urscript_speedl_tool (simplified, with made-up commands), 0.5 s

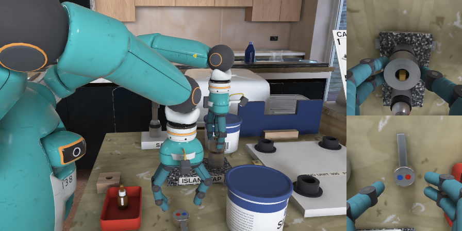R 16 348 507, 0 100 0, -99 0 -12, 55, tips 0 -36 146, 12 36 147, -12 36 147. L 125 302 725, 0 100 0, 9 0 -100, 37, tips 0 26 145, 12 -28 146, -12 -28 146. Base. Camera 1395, 0 30 96, 100 0 0

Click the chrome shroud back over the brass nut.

right: speedl(in_tool([0.000, 0.000, 0.000, 0.00, 0.00, 0.00]), a=5)
right: rq_move(143)
right: set_thumb([0.000, 0.000, 0.000])
right: set_index([0.000, 0.000, 0.000])
right: set_middle([0.000, 0.000, 0.000])
left: speedl(in_tool([-0.002, 0.002, 0.046, 0.00, 0.00, 0.00]), a=5)
left: rq_move(210)
left: set_thumb([0.000, 0.000, 0.000])
left: set_index([0.000, 0.000, 0.000])
left: set_middle([0.000, 0.000, 0.000])
set_base([0.000, 0.000, 0.000])
